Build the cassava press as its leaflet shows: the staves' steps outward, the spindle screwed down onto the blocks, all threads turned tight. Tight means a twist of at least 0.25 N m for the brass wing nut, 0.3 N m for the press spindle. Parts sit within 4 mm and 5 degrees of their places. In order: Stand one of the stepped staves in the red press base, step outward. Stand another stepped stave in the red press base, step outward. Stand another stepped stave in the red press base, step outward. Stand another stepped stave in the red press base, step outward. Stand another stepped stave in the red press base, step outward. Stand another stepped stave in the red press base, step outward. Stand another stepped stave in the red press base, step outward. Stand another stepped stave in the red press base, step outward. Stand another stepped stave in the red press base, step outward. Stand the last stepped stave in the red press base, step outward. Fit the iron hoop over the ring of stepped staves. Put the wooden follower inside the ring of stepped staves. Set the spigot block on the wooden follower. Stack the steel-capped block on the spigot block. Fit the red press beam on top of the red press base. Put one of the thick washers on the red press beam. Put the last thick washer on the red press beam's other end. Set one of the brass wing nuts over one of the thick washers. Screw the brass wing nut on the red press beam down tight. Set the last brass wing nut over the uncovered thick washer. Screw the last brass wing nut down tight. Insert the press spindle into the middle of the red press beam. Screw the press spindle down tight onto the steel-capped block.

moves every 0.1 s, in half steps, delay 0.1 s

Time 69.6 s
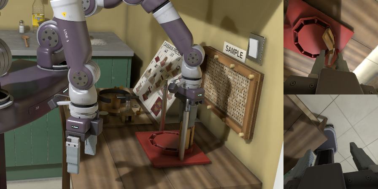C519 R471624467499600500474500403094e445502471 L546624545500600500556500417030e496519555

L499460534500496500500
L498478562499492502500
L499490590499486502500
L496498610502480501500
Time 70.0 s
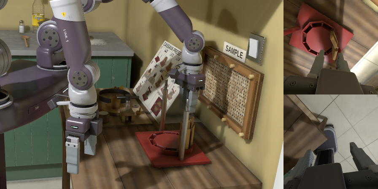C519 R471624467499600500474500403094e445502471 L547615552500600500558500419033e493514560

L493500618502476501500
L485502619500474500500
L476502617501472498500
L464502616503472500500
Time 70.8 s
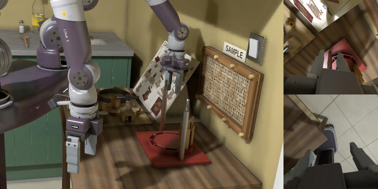C519 R471624468499600500474500403094e445502471 L537616603500600499584499446033e488511586

L416502590502480501500
L410502582502480501500
L403502574502478501500
L396502567502476501500
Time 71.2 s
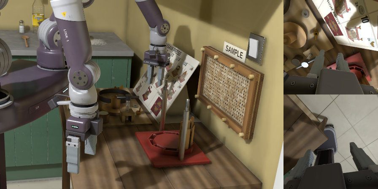C519 R471624468499600500474500403094e445502471 L519617624500600499592499460033e479509598

L391502557502476501500
L387500549502474501500
L384502543502472501500
L384502537502470501500
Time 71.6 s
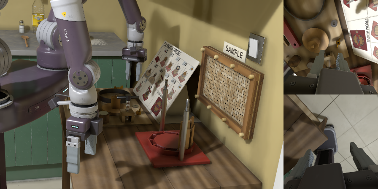C519 R471624468499600500474500403094e445502471 L496618638501600499598499478033e466506605

L381502535500468503500
L380502532500466503500
L380502529503464502500
L388502525502466504500
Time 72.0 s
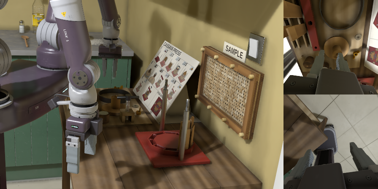C519 R471624468499600500474500403094e445502471 L471619646501600499600499502033e453504610

L401502520500472503500
L424500517500478503500
L449500511500484503500
L472500507502492501500
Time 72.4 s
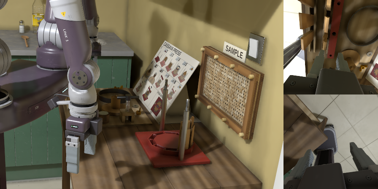C519 R471624468499600500474500403094e445502471 L449619652501600499597499524033e442504613

L489500502
hold
hold
hold
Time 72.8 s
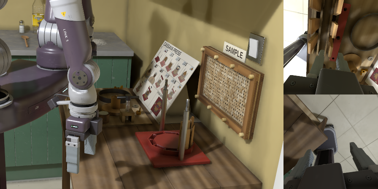C519 R471624468499600500474500403094e445502471 L446620653501600500596499527033e440504614

hold
hold
L501496498
hold
L500498497
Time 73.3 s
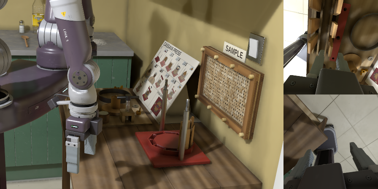C519 R471624468499600500474500403094e445502471 L446619653501600500596499527033e440504614

hold
hold
L498508499499498502500
L498520499
L498532499
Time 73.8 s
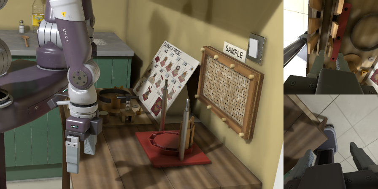C519 R471624468499600500474500403094e445502471 L446621653500600499596500528033e440505615

L498540499
L500534497
L500524497
L500512497
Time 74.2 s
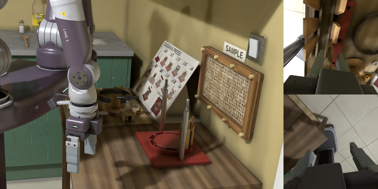C519 R471624468499600500474500403094e445502471 L446629653500600499596501528033e441510619

L500504497500500500467
hold
hold
hold
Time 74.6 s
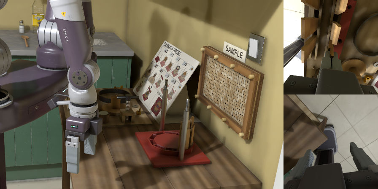C519 R471624468499600500474500403094e445502471 L446630653500600499596501528007e441511621

L498496499
L498482499
L500466497
L502450497500502500500
L507440498500506500500
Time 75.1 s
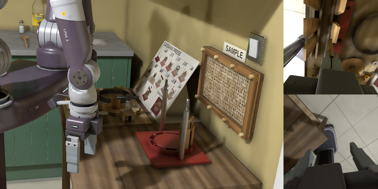C519 R471624468499600500474500403094e445502471 L446627653500600499596500528007e441509618

L531450499500520500500
L562466497500538500500
L591476496500556500500
L612480495498566499500
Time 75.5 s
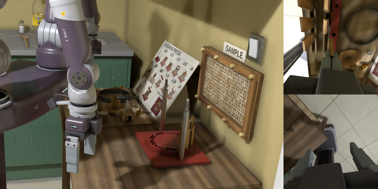C519 R470624468499600500474500403094e445502471 L453616652499600500599501512007e444503612

L620482491498570499500
L622482485500568497500
L621480477500566497500
L618482467500564497500
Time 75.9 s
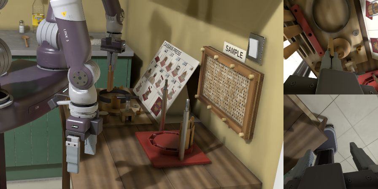C519 R471624468499600500474500403094e445502471 L479612650499600500592501462007e456503609

L616482457500564497500
L610484448500566497500
L604484436500570497500
L599482427498574499500
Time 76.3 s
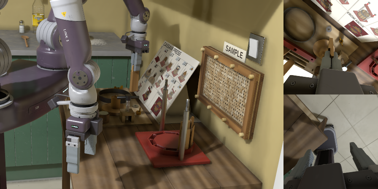C519 R471624468499600500474500403094e445502471 L504609641499600501563501422007e468505604

L590482418498576499500
L584484410498578499500
L575488401498578499500
L567496395498578499500
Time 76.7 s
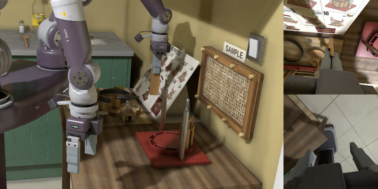C519 R471624468499600500474500403094e445502471 L524606623499600501510501401007e477505594

L560508392498576499500
L554522390498574499500
L548530391497572498500
L544534390498570499500
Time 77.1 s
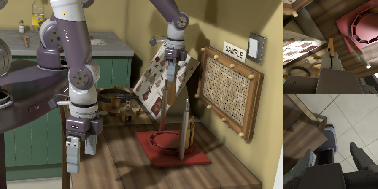C519 R471624468499600500474500403094e445502471 L538608600499600501454501411007e485507583

L544536390498568499500
L544538393498566499500
L538536404498558499500
L532530419498548499500
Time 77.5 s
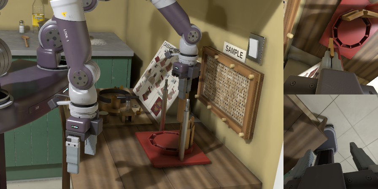C519 R471624467499600500474500403094e445502471 L547616576499600501416500446007e493514572

L523522440498534499500
L514514463498522499500
L506506482
L501500496498504499500
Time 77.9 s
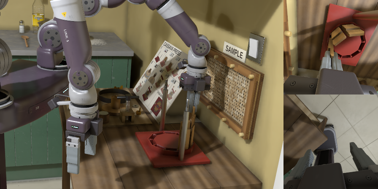C519 R471624467499600500474500403094e445502471 L553621562499600501404500471007e498520564

hold
hold
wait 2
L497498500
hold
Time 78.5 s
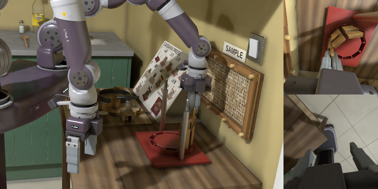C519 R471624467499600500474500403094e445502471 L553621562500600500404500473007e498521564

hold
L497498500
L495502504500498500500
L494506505
L493506502
L494506501
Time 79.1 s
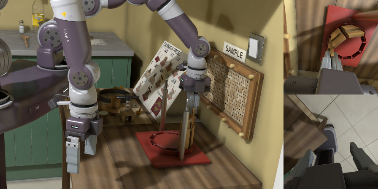C519 R471624467499600500474500403094e445502471 L553622563500600500404500472007e498521565

L497506500
L500508500
L498508499
L498508499
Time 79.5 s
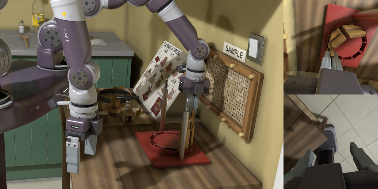C519 R471624467499600500474500403094e445502471 L552624563500600500404500472007e499522565

L497506500
L497506500
L497508500
L497508500
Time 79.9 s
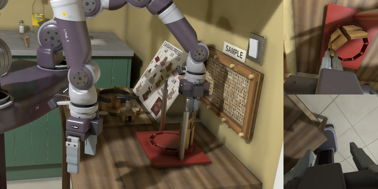C519 R471624467499600500474500403094e445502471 L552626563500600500404500472007e499523565

L497506500
L497506500
L497504500
L497502500
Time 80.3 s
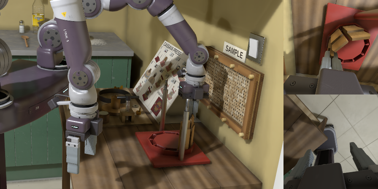C519 R471624467499600500474500403094e445502471 L552628563500600500404500472007e500524565

hold
hold
L497498500500500500523
hold
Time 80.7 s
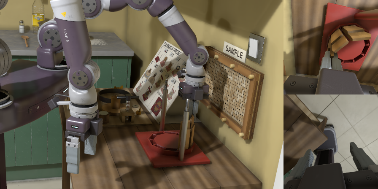C519 R471624467499600500474500403094e445502471 L552629563500600500404500472009e500525565

hold
hold
L498492499
L498478499
L498460499
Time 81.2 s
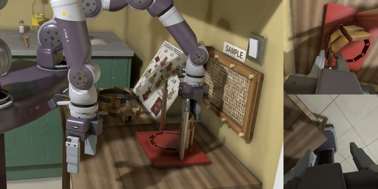C519 R471624467499600500474500403094e445502471 L552628563500600500404500472030e500524565

L497440500
L495430504500500500503
L493438512
L487456533502498501500
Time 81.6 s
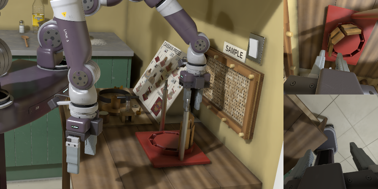C519 R471624467499600500474500403094e445502471 L552617563500600500404500472031e496517565

L480474563502496501500
L469488590
L458498604500498500500
L452500612500498500500
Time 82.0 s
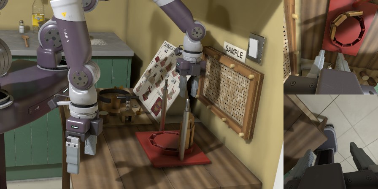C519 R471624467499600500474500403094e445502471 L548611576500600500404500471033e492512572

L447502613
L442504609502502501500
L434506606
L430506602
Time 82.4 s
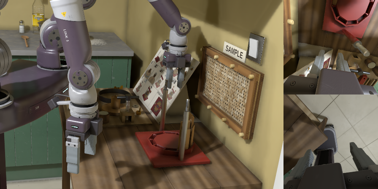C519 R471624468499600500474500403094e445502471 L538611601500600500404500471033e486509585

L423506597
L414508593502502501500
L407506585
L402506576502502501500
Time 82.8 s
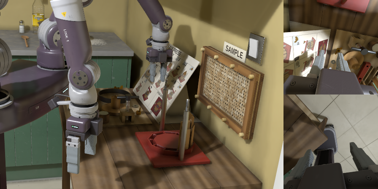C519 R471624468499600500474500403094e445502471 L521613623500600500404500471033e478508596

L395506568502504501500
L389506559502506501500
L384506550502506501500
L381506540502504501500
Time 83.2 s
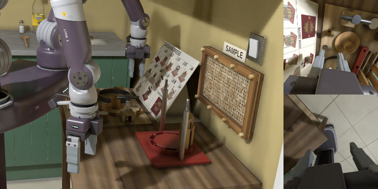C519 R471624468499600500474500403094e445502471 L499615639501600499403500474033e467506605

L379506531
L377506522
L376506514
L375508505
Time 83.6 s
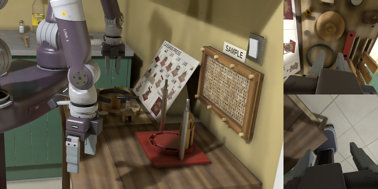C519 R471624468499600500474500403094e445502471 L473617647501600500403501476033e454503609

L373508501500498503500
L378506498500496503500
L392504496500496503500
L414504497500496503500
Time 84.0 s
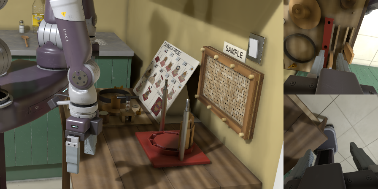C519 R471624468499600500474500403094e445502471 L446618649501600500403501475033e440502611

L440504499
L463502499
hold
hold
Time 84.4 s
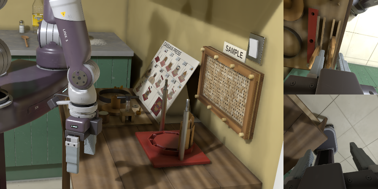C519 R471624468499600500474500403094e445502471 L432619649501600500404501473033e432503612

hold
hold
hold
L500498497
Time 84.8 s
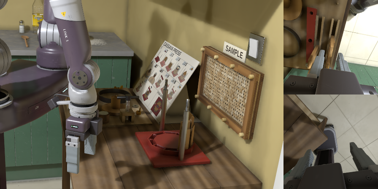C519 R471624468499600500474500403094e445502471 L432619649500600500404500473033e432503612

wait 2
L500510497
L500522497
L498532499
L498538499503500500500
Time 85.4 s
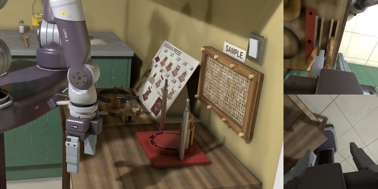C519 R471624468499600500474500403094e445502471 L432622649500600500404500473033e432504613

L500534497
L500524497
L500512500
L500504500500500500467
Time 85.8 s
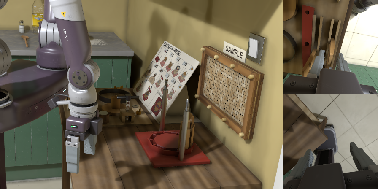C519 R471624468499600500474500403094e445502471 L431630649500600500404500473033e432509618

L500500497
hold
hold
L500496497
